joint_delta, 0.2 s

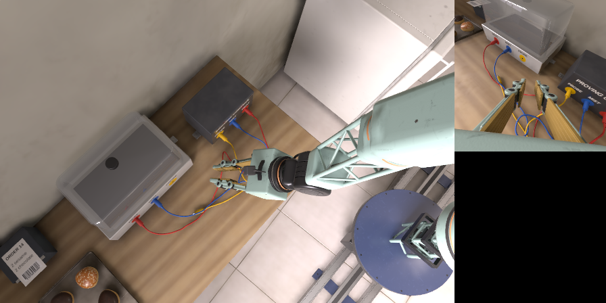R joints -32 52 121 2 -35 -2, 767 457 87, 58 34 -74, 53 -85 2, 28. Torso joints 227. Camera 613 584 1085, 18 -19 -97, -73 -68 0

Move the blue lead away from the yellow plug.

R509504489352501544500
